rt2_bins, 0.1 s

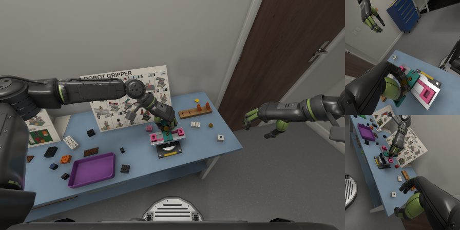R 344 -302 1041, 1 0 -100, 64 77 0, 48, tips 15 16 124, 24 78 125, 7 78 126, -10 40 66, -21 39 59. L 419 29 947, 0 -1 -100, 16 99 -1, 12, tips 22 -34 123, 24 -60 125, 5 -61 124, -10 -42 56, -22 -42 51. Base. Head 0 49. Camera 101 -2 1403, 66 0 -75, 0 -100 0

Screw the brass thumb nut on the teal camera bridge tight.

0 128 128 128 128 128 128 129 128 128 128 128 128 128 128 128 128 128 128 128 128 128 128 128 128 128 128 128 128 254 127 130 129 128 126 129 128 127 129 128 128 128 128 128 128 128 128 128 128 128
